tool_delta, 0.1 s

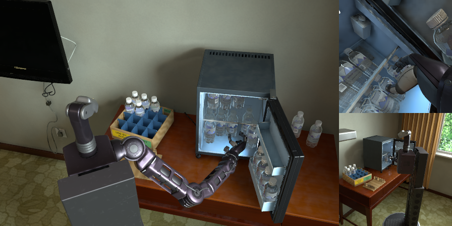R 284 1214 1204, -17 -4 98, 99 0 17, 42, tips 12 12 104, 19 66 105, 5 67 105, -8 34 56, -18 33 50. Base. Camera 1425, -2 66 75, 100 3 0

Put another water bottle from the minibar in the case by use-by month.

R499512536500500500500t500500500i500500500m500500500r500500499l500500500 B500500500
